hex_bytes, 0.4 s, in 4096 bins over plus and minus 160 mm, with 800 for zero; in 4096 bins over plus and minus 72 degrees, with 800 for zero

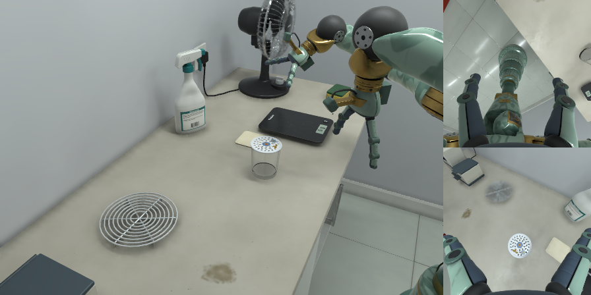R 123 355 849, -78 60 -19, -23 0 97, 83, tips 0 -73 79, 0 73 80. L 205 315 486, 0 100 0, -30 0 95, 83, tips 0 50 96, 0 -49 97. Camera 643, 0 55 84, 100 0 0

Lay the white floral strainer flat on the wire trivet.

7957FF85480080080000080080080080080080080A802886800800800000800800800800800800
